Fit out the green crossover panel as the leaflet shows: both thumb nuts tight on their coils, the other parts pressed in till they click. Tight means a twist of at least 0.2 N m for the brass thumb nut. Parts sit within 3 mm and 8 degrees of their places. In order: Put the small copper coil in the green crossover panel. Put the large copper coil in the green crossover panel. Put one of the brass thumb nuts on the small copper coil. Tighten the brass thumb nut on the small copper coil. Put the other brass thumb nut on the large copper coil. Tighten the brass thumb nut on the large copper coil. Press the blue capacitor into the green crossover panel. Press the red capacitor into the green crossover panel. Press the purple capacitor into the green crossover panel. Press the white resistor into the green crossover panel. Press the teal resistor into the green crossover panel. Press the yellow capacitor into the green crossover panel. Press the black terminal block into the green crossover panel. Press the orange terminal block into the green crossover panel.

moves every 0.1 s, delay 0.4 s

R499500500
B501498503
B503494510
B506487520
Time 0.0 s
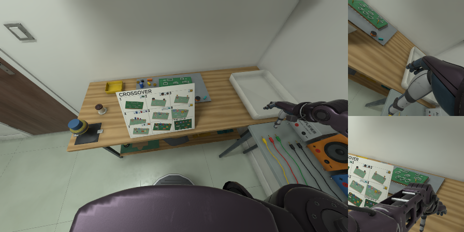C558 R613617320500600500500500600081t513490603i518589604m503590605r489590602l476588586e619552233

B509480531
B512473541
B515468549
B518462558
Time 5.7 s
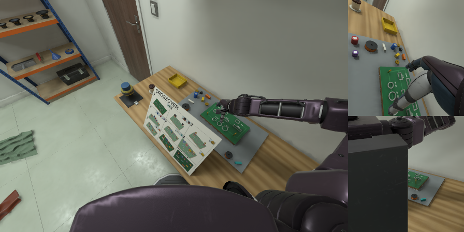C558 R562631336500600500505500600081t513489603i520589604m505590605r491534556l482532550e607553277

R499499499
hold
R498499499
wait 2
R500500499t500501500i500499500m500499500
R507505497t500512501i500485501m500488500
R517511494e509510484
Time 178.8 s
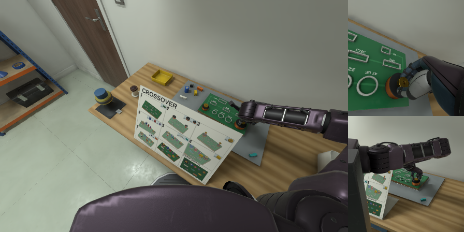C558 R592637324500600501592500539020t513523605i520555606m505556605r491536547l482535542e610557272

R499499499500498500500t501507498i499496499m500498499
R499499499500494500500t499500500i500500501m500500501
R499499500500481500500t500497500i500502500m500502500
R499500500500461500500t500496500i500504500m500504500
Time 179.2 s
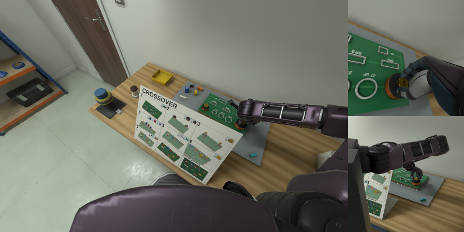C558 R592637323500600500593500537019t513523604i520554605m505555604r491536547l482535542e609557273

R499500499500445500500t500495500i500505500m500505500e519503452
R500499498500438500500i500504500m500503500
R500499498501441500500t500498500i500503500r500500502l500499501
R499499499501447501500r500500503l501498505
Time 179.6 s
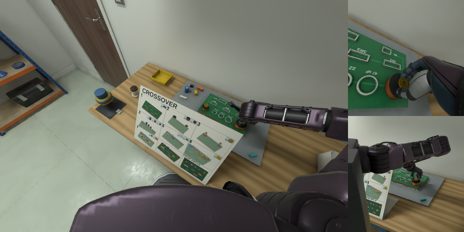C558 R592637324500600500581500558024t513520605i520556606m505557605r491536547l482535542e612557267

R499500499500453501500t500501500r500497504l500499503
R499499500500459500500m500501500r500498505l501499505
R500499501501466500500r500499502l500499503
R499499501501470501500r500500502l500499503
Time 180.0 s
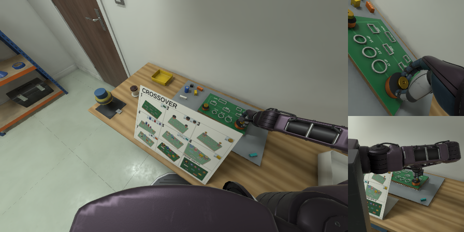C558 R592637323500600499518501598031t513517605i520561606m505560605r491536549l482534544e617557252

R500499501501472500500r500500502
R499499501501471500500l500500501
R499499500500468500500r500500502l501500501
R498500500500466500500
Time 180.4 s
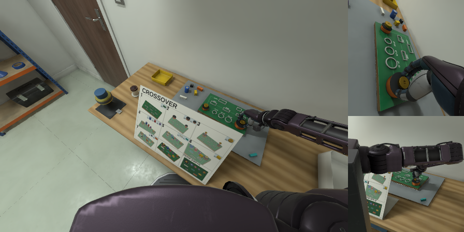C558 R592637323500600499470501595031t513518605i520561606m505561605r492534553l482533548e618556249

R497499500500464500500r500500501
R497499500500457500500e493512521
R498499500500447500500
R498500500500440501500
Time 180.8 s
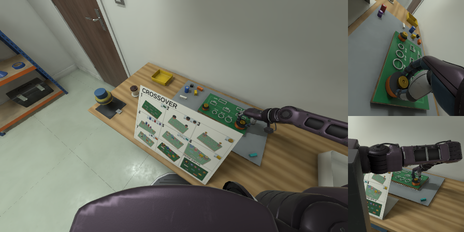C558 R592637323500600499435501576031t513518605i520561606m505561605r492534555l482533550e617557253

R499499501500439501500
R498499500500454500500
R499499499500476499500
hold
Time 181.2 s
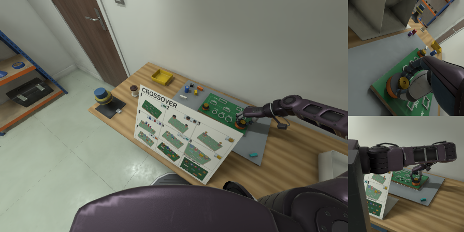C558 R592636324500600500402500521031t513518605i520561606m505561605r492534555l482533550e613561264

R500500499500499499500
R500500499
hold
Rt500505500i499493500m500496501
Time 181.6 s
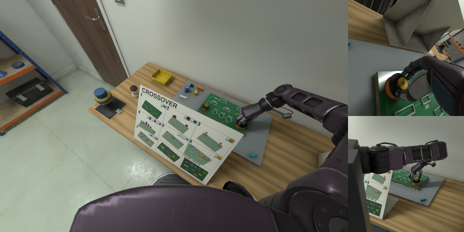C558 R592636323499600500402499480031t513518605i520561606m505561605r492534555l482533550e609563272

hold
Rt500505500i500493499m500495500
Rt500505500m500495500
Rt500509498i499494498m500496498
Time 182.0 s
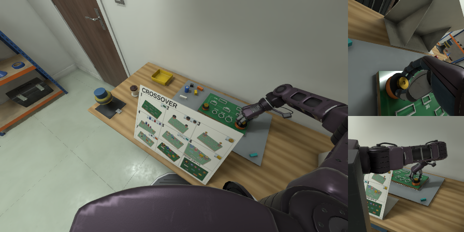C558 R592636323500600500402500480030t513518605i520560606m505561605r492534555l482533550e609563273

Rt501518494i498489497m500492497r500500498l500500498
R499499500500506500500t502522491i498487496m500491495
R499499500500525500500t502519494i499489497m500492497r500500497l501500498e509493484
R499499500500543500500i498488497m500491497l501500498
R499499499500553500500r500500498
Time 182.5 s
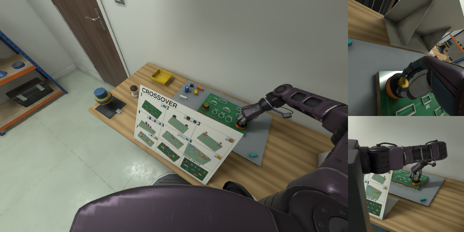C558 R592636323500600500402500480020t513523605i520555605m505556605r492534555l482533550e609563273

R499499499500554500500t502520493i498487496r500500498l500500498
R499499499500553500500i498488496r500500498l500500498
R500499499500549500500t503518494r500500498
R500499499501542500500t503517495i498490497m499492497r500500498l500500498
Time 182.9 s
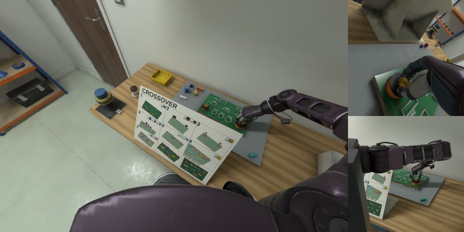C558 R592637324500600500403500525019t513523604i520555606m506555605r492534552l483533547e613561263

R500499500501535500500t504515495i498490497m499493497r500500498
R499499500501530500500t503514496r500501498l500501499
R499499499500529500500i498491497l500501499
R499500499500531500500i498490497m500494498
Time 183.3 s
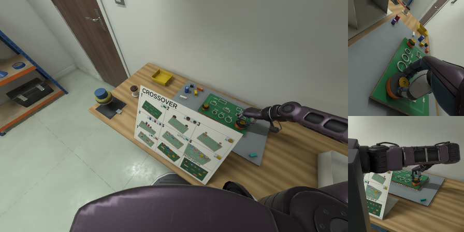C558 R592637323500600499438501578019t512524604i520554606m506555605r492534550l482533545e617558251

R499499499500532500500r500501499l500501499
R499499499500533500500t503515496
R499499500500538500500t503515495m500493497
R499499500500546499500r499501499l500501500
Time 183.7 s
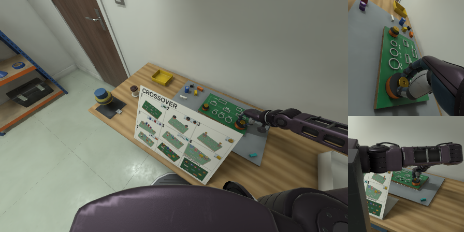C558 R592637323500600500473500596019t513523604i520555606m505555605r492534548l482534544e618558248

R499499500500553499500
R499499500500556500500e491507534
R500499500500551500500t503517495i498489497m500492497
R500499500500540499500t503518494i498488496
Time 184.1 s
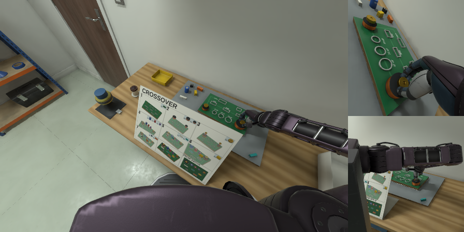C558 R592637323500600500522501597019t513524604i520555606m505555605r492535547l482535543e617559250

R499499499499531499500
R498500499499526500500t504515495i499491497m499494498e489492528
R499499499499523500500t504512497i499493498m499495498e487480532
R500498499499515499500t505513497i498492498m499494498
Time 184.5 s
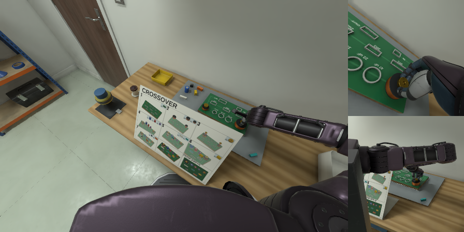C558 R592637324499600501577500564019t512523604i520554606m506555605r491536547l481535543e614561262

R500498499499507499500t506516495i498491497m500492497
Rt507518494i498490497
hold
Rt506516495i498491497
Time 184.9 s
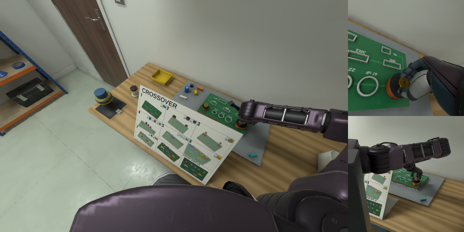C558 R592637323500600500592500539019t511523604i520554606m505556605r491536547l481535543e610557272

R499499499t503508498i499496499m499497499
Rt499500500i499500500m500501500
Rt500498500i500502500m500503500
Rt500496500i500504500m500504500
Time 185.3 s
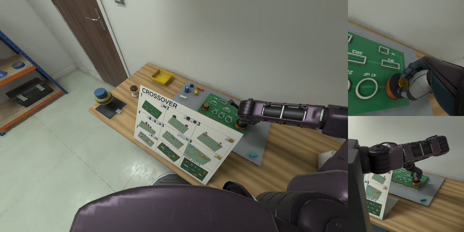C558 R592637323500600500593500538020t511523604i521554606m505555605r491536547l481535543e609557272

Rt501495500i500507500m500505500r500499502l500499502
Rt501496500i500506499m500503500r500499503
Rt501498500i499503500r501497504l501498505
Rt501500500r500499505l501499502
R499499500500486500500e505496491
R499499500500464500500r500500502l500500501
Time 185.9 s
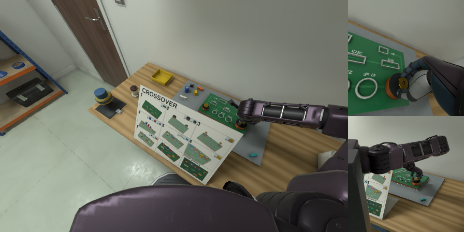C558 R592636323500600500593500537029t511518604i520559606m505560605r491535548l481535544e609557272

R499499499500447500500r500500502e519504453
R499499498501440500500
R500498499501440500500r500500502l500500501
R499498500501442500500l500500501
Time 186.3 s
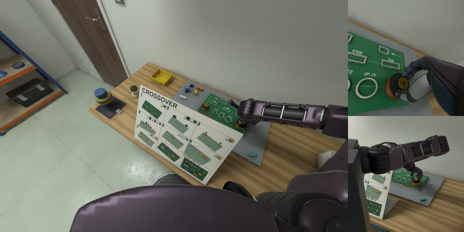C558 R592637323500600500588500547031t512517604i520561606m506561605r491534553l482534547e611556269

R499498500501452500500l500500501
R499498500501472500500l500500501
R500499501501489501500
R499499501l501500501
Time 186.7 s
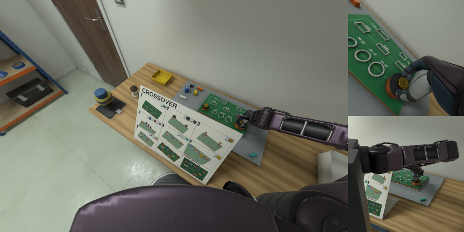C558 R592637324500600499531501595031t512518604i520561606m506561605r492533555l482533548e617557252

R499500500
Rt500503500i500495500m500497500
Rt500505500i500494500m500495500
Ri500494499
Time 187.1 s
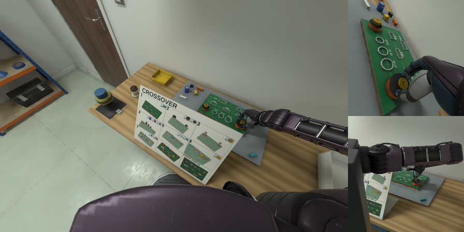C558 R592636324500600500497500600031t512518604i520561606m506561605r492533555l481533549e618557249

Rt500504500i500493499m500495500
Rt500499500i500496500m500495500
Rt500503499i500498499m500499499
Rt502516496i499493498m499494497r500501499l500500499
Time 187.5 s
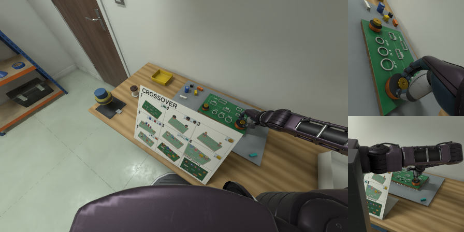C558 R592636324499600500497500600024t512521604i520557606m506558605r492533555l482533550e618557249

Rt503528490i498488496m499489495r500500497l500500498
R499499499500501499500t504532487i498485495m499486494
R499500499500515499500t504530487i498485494l501500498
R498501498500534500500t504530486i498483493m500484493r500500498l501500498
R498501498500548500500t504530487r500500498
R498501499500553500500t506526490i497485495m500484494r500500498l500500498
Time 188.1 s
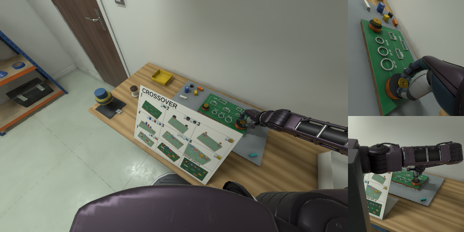C558 R592636324500600500497500600019t512523604i520554605m505555605r492534554l482533548e618557249

R499501499500554500500t510528487i496484494m498482492r500500498l500500498
R499501499500553500500t512529487m497481491r500500498
R499501498499537500500t514529487i496486495r500500498l500500498
R500500498499518499500r500501498
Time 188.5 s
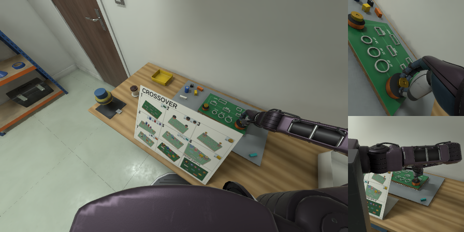C558 R591637323500600500540500592017t507525603i522552605m507557605r492533551l483533546e616558256

R500500497
Rt516528487i495486494l500501499
R500500497499501500500
Rt516528487i495484493r500501499
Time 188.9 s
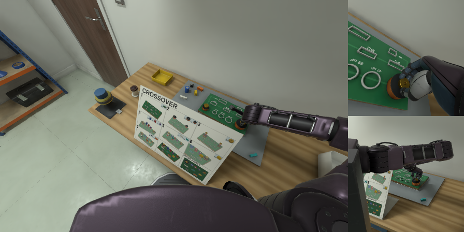C558 R591637323500600500584500555015t506526603i522551605m503557605r492533549l482533544e612561266

hold
Rt510518494i497489496m501489496
Rt501503499i500498499m500498499r500499500
Rt499498500i500501500m500502500r500499501
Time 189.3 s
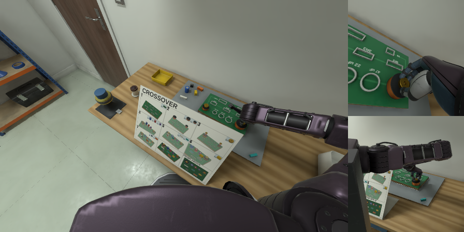C558 R591637323500600500585500553016t508526603i521553605m503556605r492534548l482534543e612561266

Rt500496500i500503500m499504500
Rt501493500i500506500m500506500r500500501l500500501
Rt504493501i499506500m501506500r500500503l501498502
Rt504496501i499505500m502501500r500499503l500499504
Ri498502500m502499500r500500505l500499503
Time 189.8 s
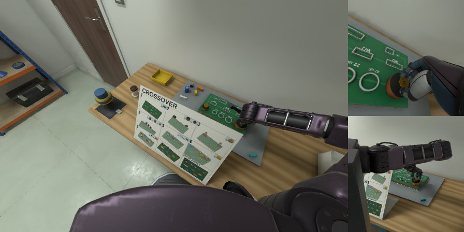C558 R591637323500600500585500553020t507524603i522555605m503557605r492534548l482534543e612561266

R499499501500493500500t502500501i499500500
R500499501500477500500i499499500m501499500l500500503
R500499500500462500500t501500500r500500502
R500499499501454500500i500499500
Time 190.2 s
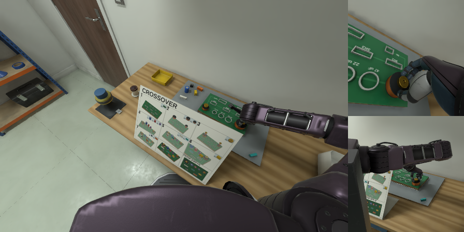C558 R591637323500600500585500553032t511518604i521562606m504562605r492533551l482533546e612561267

R500498499501452500500r500500502l500500501
R500498500500453500500l500500501
R500498501501459500500
R500498501501475501500
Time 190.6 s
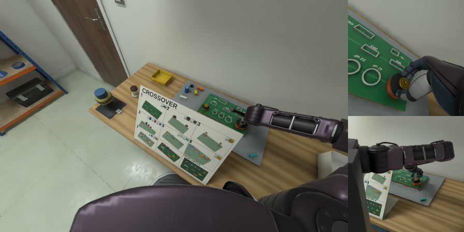C558 R592637323500600499563500577031t512518605i520561606m505561605r492534554l482533549e615560258

hold
R499499500500498500500
hold
hold
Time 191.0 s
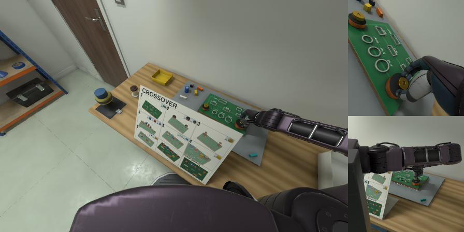C558 R592636324501600500512500599030t512518604i520561606m505561605r492534556l482533550e617558249

Rt500503500i500496500m500496500
Rt500505500i500494500m500495500
Ri500494500m500495500
Rt500504500i500494500m500495500
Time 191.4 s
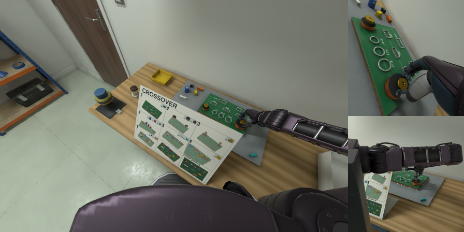C558 R592636324500600500507500600030t512518604i520561606m505561605r492534556l482533550e617558249

Rt500499500i500494500m500495500
Rt501504499i499497499m500498499
Rt502517495i498492497m500493497r499500498l501500499
Rt503529489i498487495m500489494l501500498
R499500499500501500500t504533486i498485494m499486493r500500497
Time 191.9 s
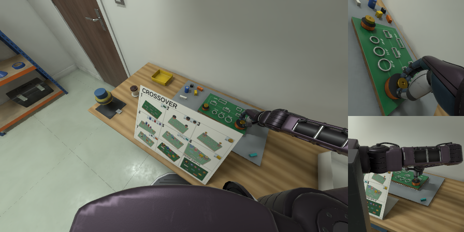C558 R592636324500600500507500600022t512520605i521554606m505555606r492534556l482533550e617558249

R498501498500514500500i498484493m499485493l501500498
R498501497500531500500i497483494r500500498l500500498
R498502498500543500500r500500498e495503523
R498501498500547500500t508529488m500484493r500500498l500500498
R499501499499549500500
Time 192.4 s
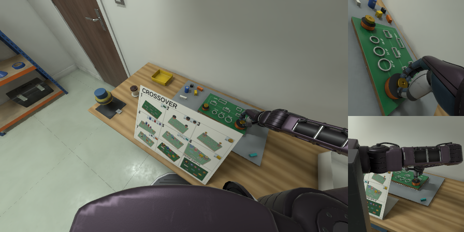C558 R592636324500600500509500600018t512523604i521554605m505554605r492534553l482533548e617558250

R499501498499548500500t513529488m499481491r500500498l500501498
R499501497499534500500t516528488r500500498
Rt519527488i495486494r500500498l500501498
R499500497499505499500
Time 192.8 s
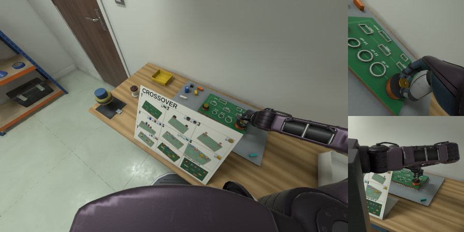C558 R591637323500600501559500581016t504526603i522551605m506557606r492534551l482533546e615560259

Rt522527488i495485493m499480490r500501499
hold
Rt523528487i495484493l500501499
Rt513517494i496490496m503489495
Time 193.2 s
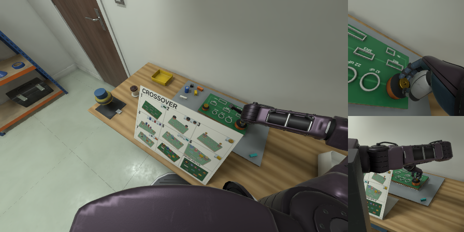C558 R591637323500600501584500554014t502528602i522551605m505557606r492534549l482534544e612562265

Rt501503500i498497500m502499500l500500501
Rt498498500i500501500m502503501r500499500l500499501
Rt498496500i499502500m500505501
Rt501490500i500507499m501508500r500499501
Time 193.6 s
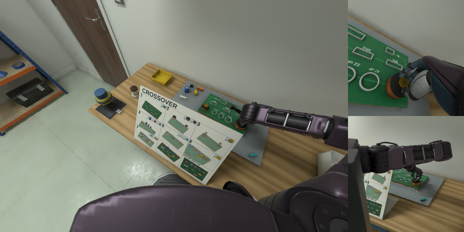C558 R591637323500600500584499554013t505527603i523552605m500554604r492534548l482535543e612562266

R500501499500501500500t506488501i498510499m501511499r500500503l501499503
R500500499t508491501i498510499m503507499r500500503l500499503
Rt507496501i497505500m502500500r500500505
Rt505499501i498500500r499501503
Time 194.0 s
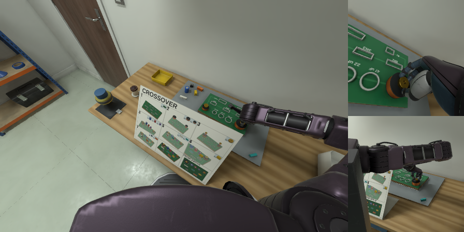C558 R591637323500600500585500553020t502525603i523556606m502559606r492534548l482534544e612562266

Rr499501503l500500501
Rm501499500r500500502l501500503
hold
hold
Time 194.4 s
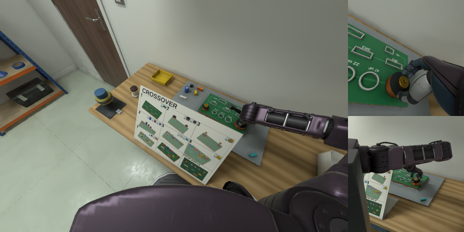C558 R591637323500600500585500553038t510515604i521565605m505566605r492533552l482533547e612562266

R499493500t501496500i500504500m500504500l500500501
R499487500e502492498
R499481500e504488495
R499480499m500501500e502486498
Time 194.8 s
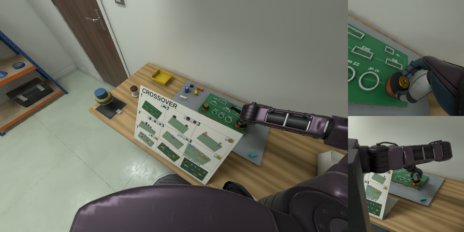C558 R591637323500600500585500553036t512515604i520564605m505564605r492534555l482533549e612562266

R499486499e502488498
hold
R499499500
hold
